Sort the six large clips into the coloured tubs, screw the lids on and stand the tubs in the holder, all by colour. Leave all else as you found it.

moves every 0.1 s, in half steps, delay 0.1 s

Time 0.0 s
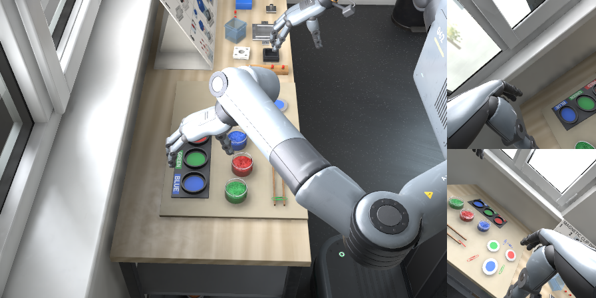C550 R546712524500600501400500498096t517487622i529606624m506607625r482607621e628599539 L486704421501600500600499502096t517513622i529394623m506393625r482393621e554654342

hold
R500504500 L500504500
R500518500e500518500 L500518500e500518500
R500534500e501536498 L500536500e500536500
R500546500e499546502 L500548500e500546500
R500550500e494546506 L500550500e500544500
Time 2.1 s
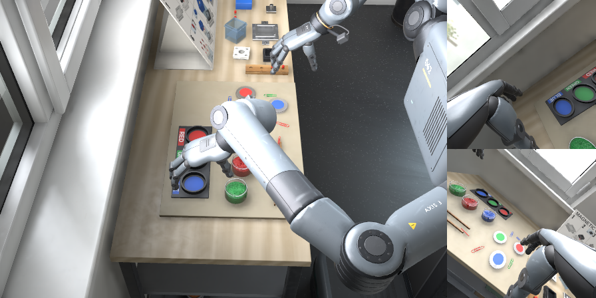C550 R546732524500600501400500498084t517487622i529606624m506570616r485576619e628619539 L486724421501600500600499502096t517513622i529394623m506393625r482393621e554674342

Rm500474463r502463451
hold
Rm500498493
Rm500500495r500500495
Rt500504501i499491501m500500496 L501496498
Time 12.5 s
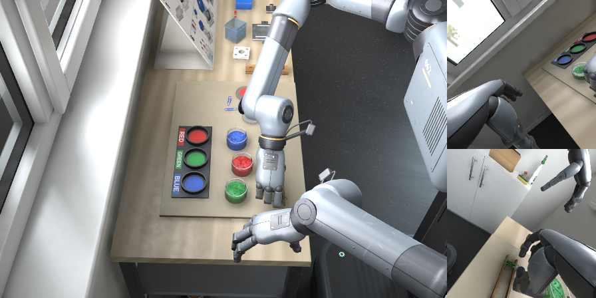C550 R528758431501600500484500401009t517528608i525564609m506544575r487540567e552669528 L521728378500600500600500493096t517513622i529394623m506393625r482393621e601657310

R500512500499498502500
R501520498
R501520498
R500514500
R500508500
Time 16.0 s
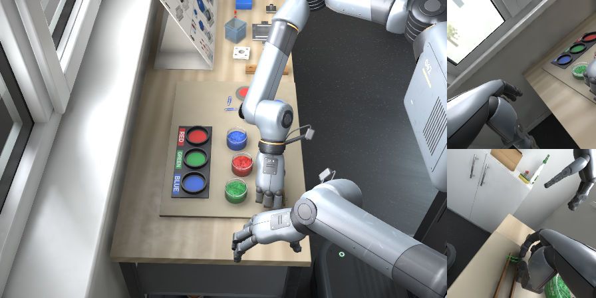C550 R528762430500600500485499401000t518540607i525563609m506544575r487540567e551672527 L521728378500600500600500493096t517513622i529394623m506393625r482393621e601657310

Rt500498500i500499499
Rt500500499i500496498m500500499r500500499
Rt500501499i500494498m500500497r500500497
Rt500502499e498494496
Rm500500497r500500497e489470487
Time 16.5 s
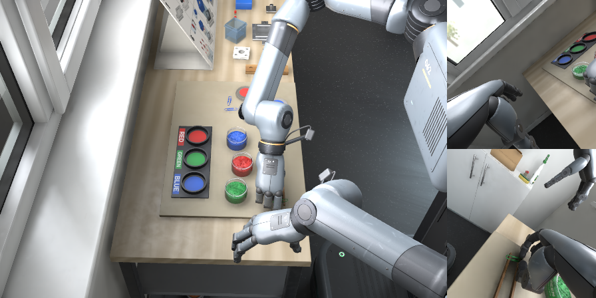C550 R528762430500600499485499401000t518541606i525562609m506544572r487540564e551671527 L521728378500600500600500493096t517513622i529394623m506393625r482393621e601657310

Rm500500497r500500497e486454476 Le500498500
Rm500500497r500500497e487452474
Ri500496498m500500497r500500497e491460476
Rm500500497r500500497e493464477
Rm500500497e494468483
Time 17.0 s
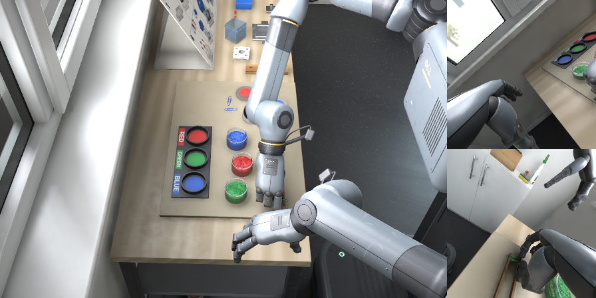C550 R528762430500600499485499401000t517541606i525562609m506544567r487540560e548660520 L521728378500600500600500493096t517513622i529394623m506393625r482393621e601657310

Rm500500497r500501498
Rm500500497r500501498e498484487
Rm500501498
R500502504r500501499e500486493
Re500486493
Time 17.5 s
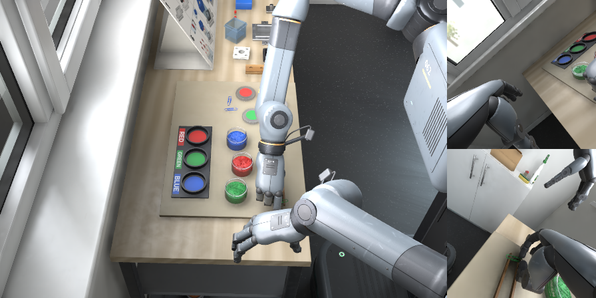C550 R528762430500600499485499401000t517541606i525562609m506545564r487541557e547656518 L521728378500600500600500493096t517513622i529394623m506393625r482393621e601657310

Rr500501499
hold
Rr500501500
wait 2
Re504506514
R500498504e502494501
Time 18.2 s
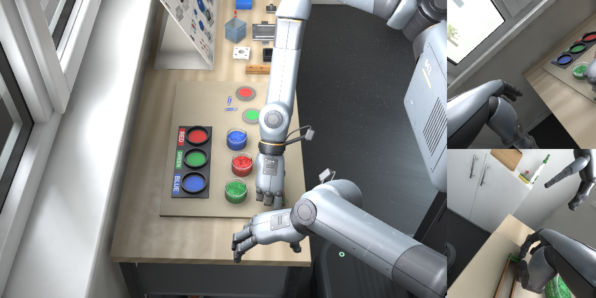C550 R528762430500600500485499401000t517541606i525562609m506545564r486543557e547655517 L521728378500600500600500493096t517513622i529394623m506393625r482393621e601657310

R500492504e506496513
R498482503500502500500e508490514
R499472506502506501500t501503499e509480512
R479462508502524501500e515484523
R451458513500546500500
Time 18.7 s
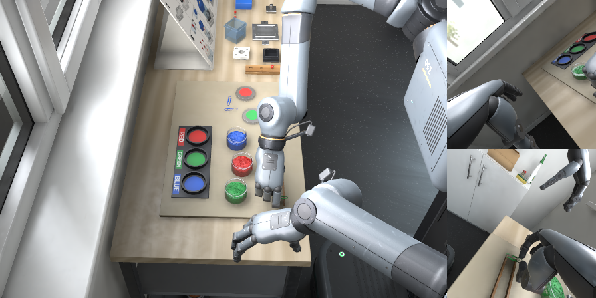C550 R525756431500600500477500403000t517540607i525560608m506545564r486543557e550651521 L521728378500600500600500493096t517513622i529394623m506393625r482393621e601657310

R432462518500566500500
R422468522500576500500
R420478522500578500500e502528513
R421490521502576501500
R442506512502558501500
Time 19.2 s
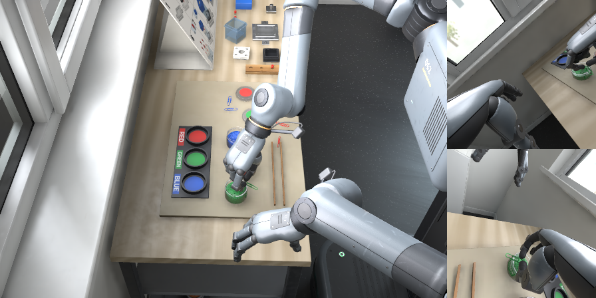C550 R505749437500600500421500438000t518540607i525560608m506545564r486543557e552657527 L521728378500600500600500493096t517513622i529394623m506393625r482393621e601656310

R468522507500532500500
R487522502499512502500
R497512501
hold
hold
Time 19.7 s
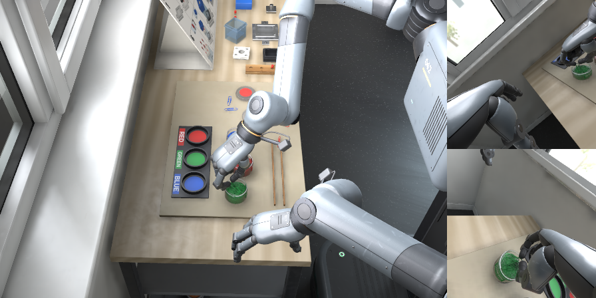C550 R501752438500600500413500450000t518540607i525560608m506545564r486543557e550662526 L521728378500600500600500493096t517513622i529394623m506393625r482393621e601657310

Ri500498500
Rt500501500i500499500
Rt500499500i500501500
Rt500498500i500502499
Rt500497500i500503500
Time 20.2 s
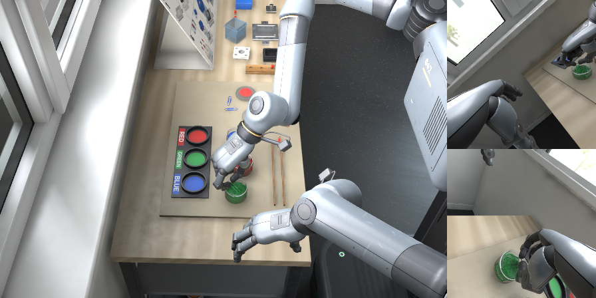C550 R501752438500600500413500450000t518540607i525561608m506545564r486543557e550662526 L521728378500600500600500493096t517513622i529394623m506393625r482393621e601657310

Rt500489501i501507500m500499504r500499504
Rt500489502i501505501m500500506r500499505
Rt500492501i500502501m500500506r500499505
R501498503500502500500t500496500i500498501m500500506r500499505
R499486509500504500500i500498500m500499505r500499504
